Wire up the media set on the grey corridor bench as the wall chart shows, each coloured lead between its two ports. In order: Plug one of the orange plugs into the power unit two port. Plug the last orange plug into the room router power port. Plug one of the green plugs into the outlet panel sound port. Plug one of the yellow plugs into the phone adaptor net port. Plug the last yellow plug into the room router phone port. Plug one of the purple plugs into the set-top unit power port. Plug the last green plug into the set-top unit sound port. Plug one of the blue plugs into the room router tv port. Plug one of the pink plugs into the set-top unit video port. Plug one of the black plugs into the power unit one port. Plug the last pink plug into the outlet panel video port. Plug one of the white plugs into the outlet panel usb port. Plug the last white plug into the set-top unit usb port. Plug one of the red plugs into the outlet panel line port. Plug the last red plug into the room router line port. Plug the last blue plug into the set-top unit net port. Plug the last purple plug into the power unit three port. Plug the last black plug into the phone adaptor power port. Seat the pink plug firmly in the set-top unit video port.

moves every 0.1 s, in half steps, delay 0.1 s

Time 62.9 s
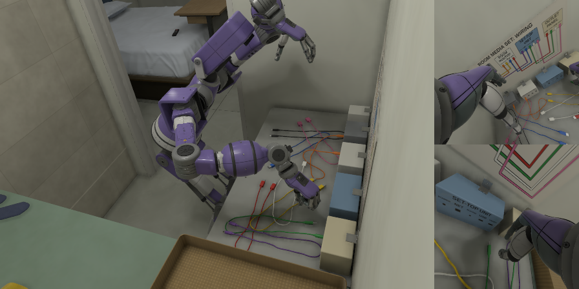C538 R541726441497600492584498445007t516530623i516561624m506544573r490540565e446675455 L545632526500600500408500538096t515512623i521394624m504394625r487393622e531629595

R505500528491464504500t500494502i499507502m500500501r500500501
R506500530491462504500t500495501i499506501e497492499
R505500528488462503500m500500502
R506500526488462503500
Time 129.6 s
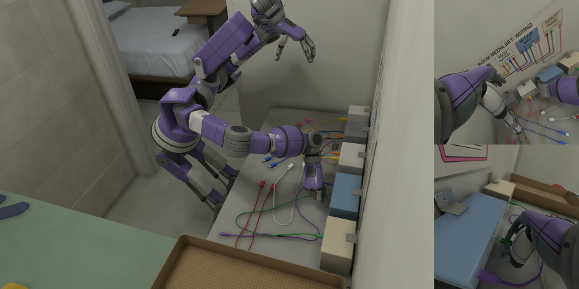C538 R560742458529595485456500410001t517534606i519556608m507545565r490542558e489674472 L545632526500600500408500538096t515512623i521394624m504394625r487393622e531629595

hold
hold
hold
hold
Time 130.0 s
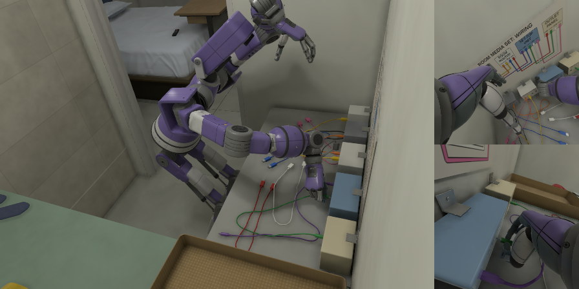C538 R561742458529595485456500410001t517534606i519556608m507545565r490542558e489674472 L545632526500600500408500538096t515512623i521394624m504394625r487393622e531629595

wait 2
R502498499t501506497i501494497
R504498498t501509496i501492496
R508498499m500500499r500500499
R510500498t502509496i502491495m500500498
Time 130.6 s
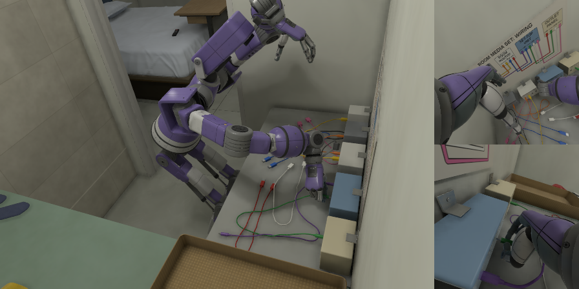C538 R561742458529594485456500410000t516535606i519556608m507545565r490542558e489674473 L545632526500600500408500538096t515512623i521394624m504394625r487393622e531629595

R513500499t503511495i502489494
R514500498t503513494i502488493r500501499
R513500499t503514492i502486491
R514500498t503515491i503485490
